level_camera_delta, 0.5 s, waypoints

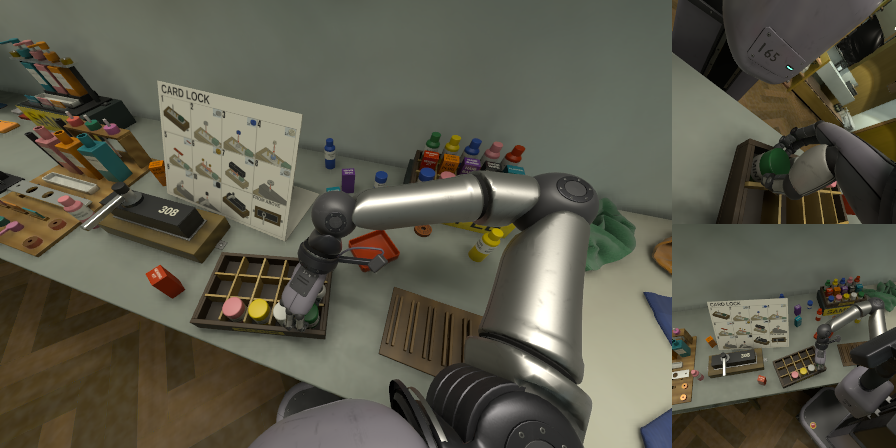R -51 429 133, -2 100 1, -58 0 -81, 28, tips 12 18 104, 21 59 105, 5 59 105, -8 36 48. Base. Head -13 52. Camera 492, 0 78 62, 100 0 0

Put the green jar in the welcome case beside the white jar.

R499506499500500500485t502520495i498490497m499490496r500500500 B500500500
